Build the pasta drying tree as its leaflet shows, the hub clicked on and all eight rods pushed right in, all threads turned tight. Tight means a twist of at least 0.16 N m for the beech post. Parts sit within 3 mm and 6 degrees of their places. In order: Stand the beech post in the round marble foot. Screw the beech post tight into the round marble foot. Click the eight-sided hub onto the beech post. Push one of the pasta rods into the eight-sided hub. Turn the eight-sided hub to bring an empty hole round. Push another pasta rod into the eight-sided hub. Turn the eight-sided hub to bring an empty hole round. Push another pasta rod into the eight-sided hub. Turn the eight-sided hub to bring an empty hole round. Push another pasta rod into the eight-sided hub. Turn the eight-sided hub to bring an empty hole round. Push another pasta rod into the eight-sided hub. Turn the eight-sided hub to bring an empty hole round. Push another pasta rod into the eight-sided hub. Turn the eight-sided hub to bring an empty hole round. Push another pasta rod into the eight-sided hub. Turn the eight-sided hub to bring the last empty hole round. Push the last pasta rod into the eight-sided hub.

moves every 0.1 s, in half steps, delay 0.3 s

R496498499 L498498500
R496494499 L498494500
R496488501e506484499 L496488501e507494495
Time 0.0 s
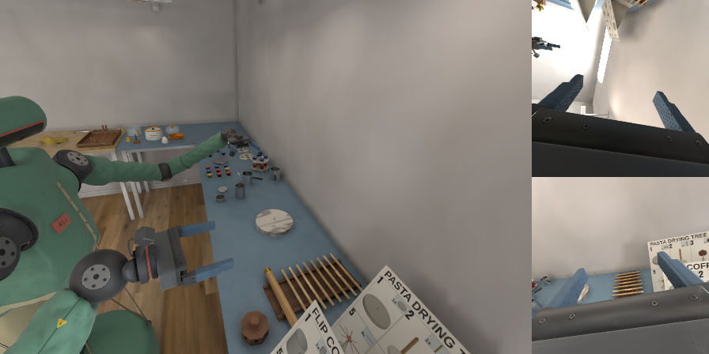C528 R477593349589507546546503411110e369649231 L481614533555507417583504555110e342674585

R496480501e504476501 L496480501e507486495
R496472499e504470501 L496472501e507476495
R496464499e504462499 L498466500e508468497
R496458499e506454499 L498458500e509464496
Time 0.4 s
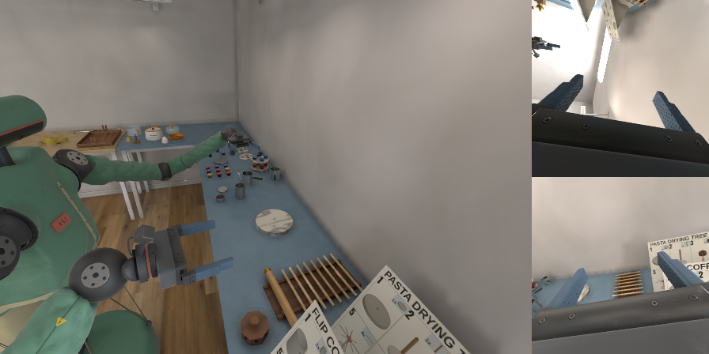C528 R477591349589507546546503411110e369648230 L481612533555507417583504555110e342673585

R498452500e506444497 L498450500e511460496
R498446500e508438497 L498446500e511456496
R496452499e506450499 L496454501e509460496
R496458499e504456499 L496458501e509464494
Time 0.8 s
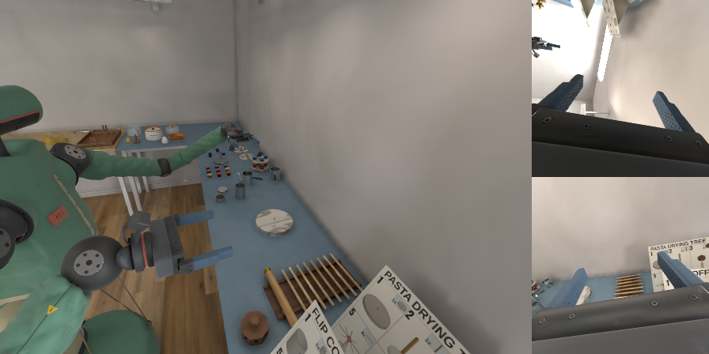C528 R477583349589507546546503411110e369641230 L481604533555507417583504555110e342666585

R496460501e504454499 L498458500e509464494
R496458501e504452499 L498458500e509462494
R496456499e504452499 L496456501e508460497
R496460499e504456499 L496458501e508462497
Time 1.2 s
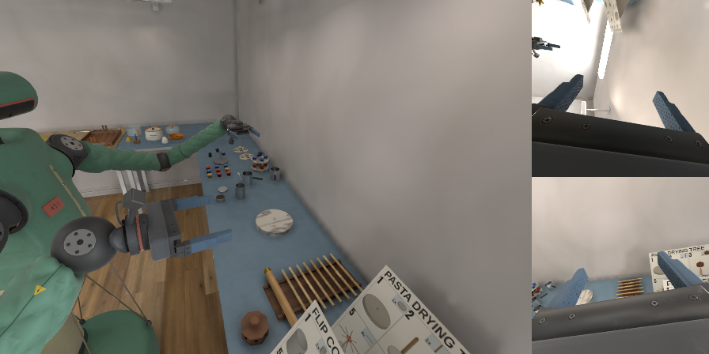C528 R477573349589507546546503411110e369631230 L481595533555507417583504555110e343657585

R496460499e504456501 L496460501e509464494
R498458498e504454501 L498460500e509464494
R498452498e506448499 L498454500e511460496
R496458501e504454499 L496458501e509464496
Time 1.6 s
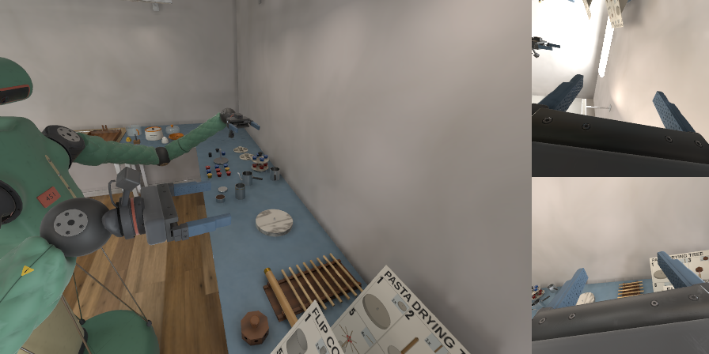C528 R477565349589507546546503411110e369622230 L481586533555507417583504555110e343648585

R496464501e504458501 L496462501e509466494
R496460499e504454499 L498458500e509462494
R496458499e504454499 L498458500e509462494
R496456499e506452499 L496456501e509462494
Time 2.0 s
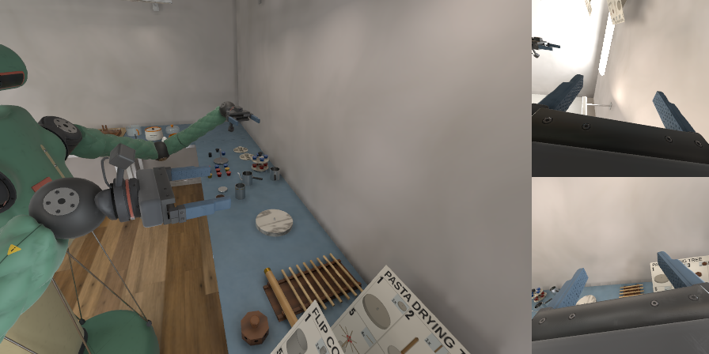C528 R477556349589507546546503411110e369613230 L481577533555507417583504555110e343639585

R496456499e506452499 L496458501e509462494
R496456501e504452499 L496458503e509462494
R496454501e506448499 L496454503e511460494
R496452499e504448499 L498452500e511458496
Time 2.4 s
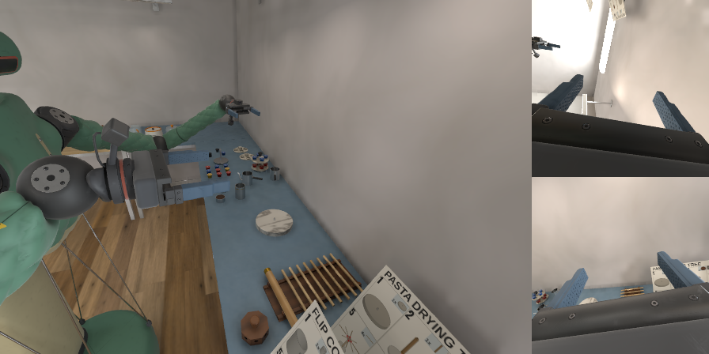C528 R477547348589507546546503411110e369604230 L481568532555507417583504555110e343630585

R496458499e504452499 L498458500e509460496
R496460499e504454501 L496460501e509462494
R496458499e504454501 L496458501e509462494
R496452499e506446499 L496452501e511458496
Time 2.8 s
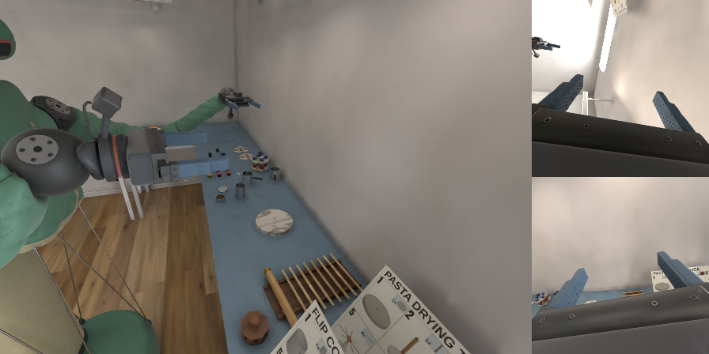C528 R477538349589507546546503411110e369595230 L481559533555507417583504555110e343621585

R494456501e506450499 L496456501e511462496
R494462501e506456501 L496462501e511466494
R496462499e504458501 L498462500e511466494
R496466499e502464502 L498466500e509466492
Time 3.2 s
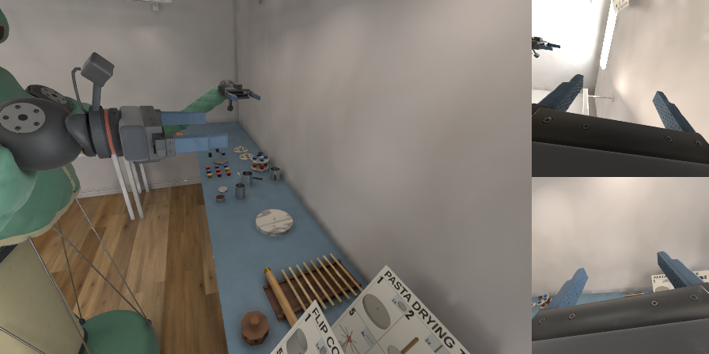C528 R477529348589507546546503411110e369586230 L481551533555507417583504555110e342612585

R496476499e503472504 L496476501e507474493
R496484499 L496484501e509484494
R496492501
hold
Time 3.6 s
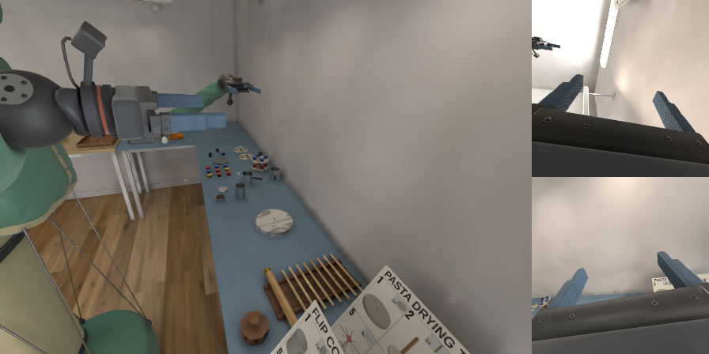C528 R477521349589507546546503411110e368579230 L481542533555507417583504555110e342604585

hold
R496496499
hold
hold
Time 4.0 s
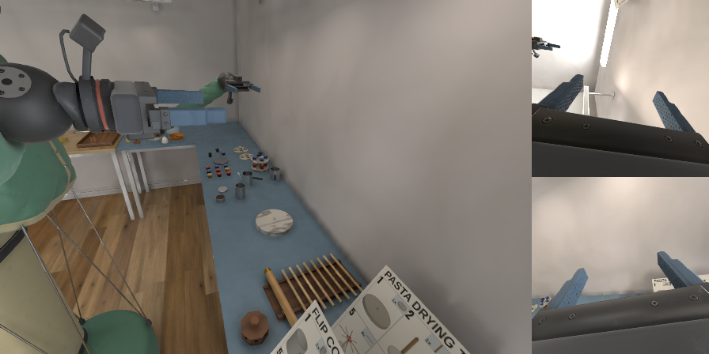C528 R477520349589507546546503411110e368577231 L481542533555507417583504555110e342602585

B504505500
B511513500
B518521499
B523528499
B528534500
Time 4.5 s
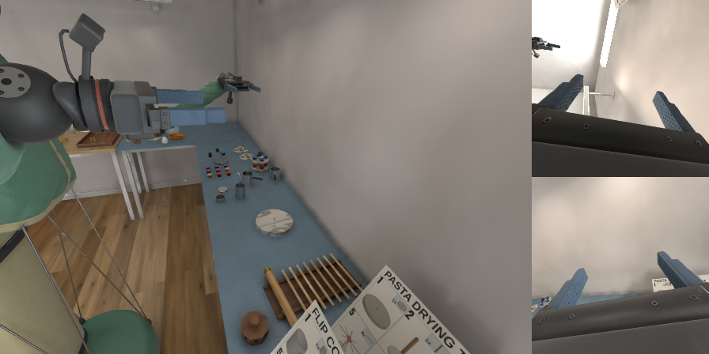C528 R477520349589507546546503411110e369577231 L481541533555507417583504555110e342602586

B531537500
B533539500
B532538500
B529534500
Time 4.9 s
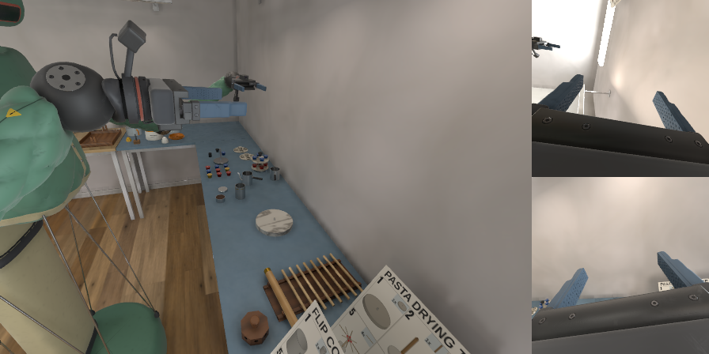C528 R485521363589507546545503411110e376575245 L489542547555507417583504555110e350602599

L493492495 B524528500
B519522500
B511513500
hold
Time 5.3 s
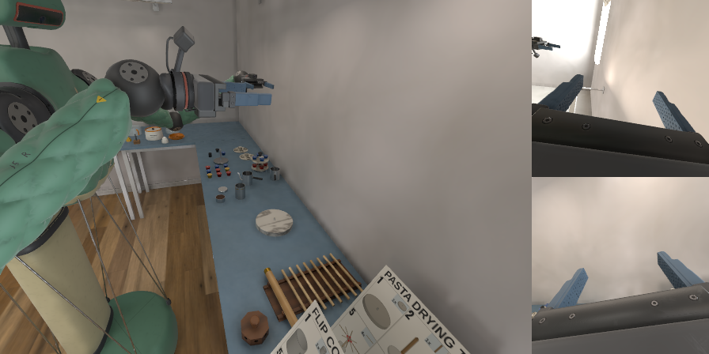C528 R494520381589508545545503411110e385577264 L498542565555507416583504555110e359602618

hold
hold
hold
R501498504
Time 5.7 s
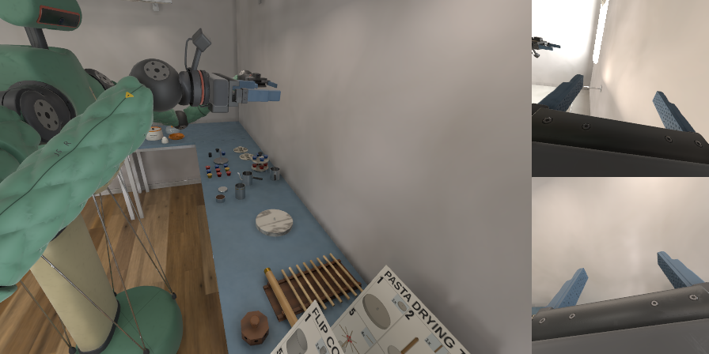C528 R498520390589507545545503411110e388578271 L502542574554507416584504555110e363602626

hold
hold
hold
hold
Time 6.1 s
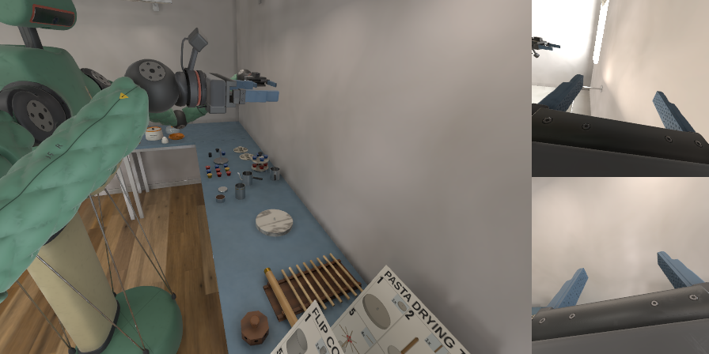C528 R497520388589507545545503411110e389577271 L502541572555507417583504555110e363602626

hold
R495498497
R501504496500502502500
R513516494503504508500
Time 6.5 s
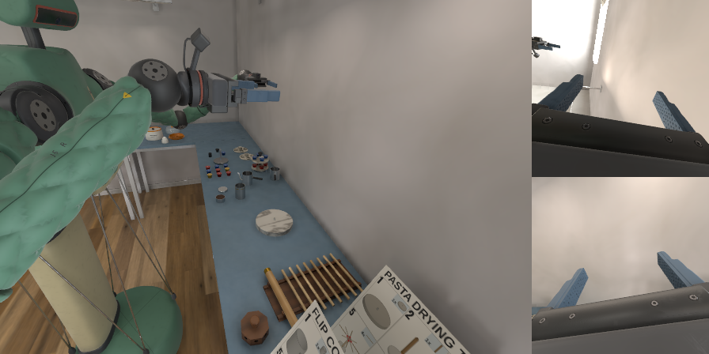C528 R498520389589507545545503411110e389577271 L502541573555507416584504555110e363602626

R525532490508506513500
R534548484511510518500e516512509
R543566478512514524500e521518513
R549584477513516530500e525522516
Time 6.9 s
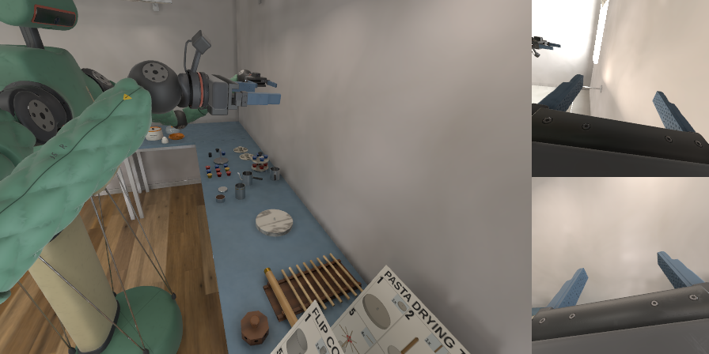C528 R499522388589509544544505410110e389577271 L502541573555507417583504555110e363602626

R555604476517520536500e527526517
R557620476519524537500e533534527
R555636478520528541500e538540532
R550648483518530544500e543542535
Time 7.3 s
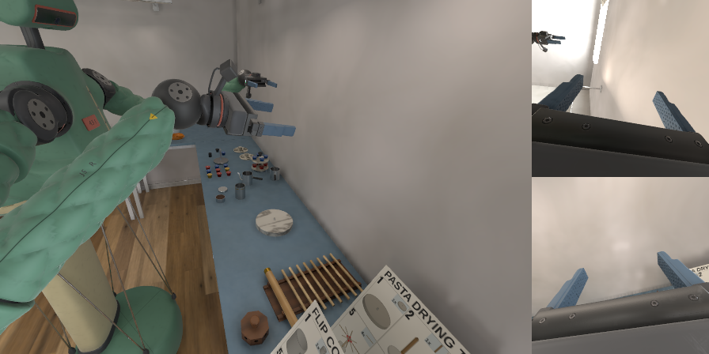C528 R509537384590522537533521408110e391581273 L502541573555507416584504555110e363602626

R545662488516534546500e548544540
R535668494514536546500e550546544
R526672497510538545500e553546547
R514672501506540544500e554546551
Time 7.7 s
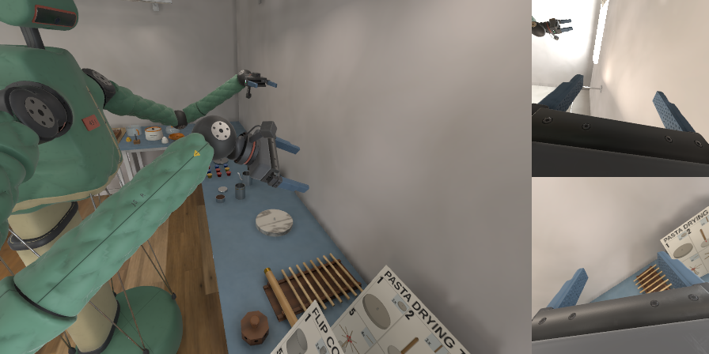C528 R522567379586545524504541409110e397588278 L502541573555507417583504555110e363602626

R503670504501542542500e554544553
R493658505498540537500e552540554
R485650509494540534500e552536552
R479636508489540528500e555532555
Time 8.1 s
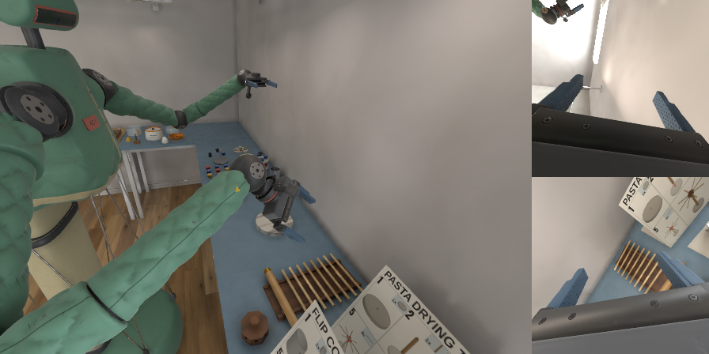C528 R529606379570571505463542417110e406596286 L502541573555507416584504555110e363602626

R476618504486536525500e550526552
R474606503485534521500e548524552
R474588501482532515500e545520549
R473574499482528511500e541516546
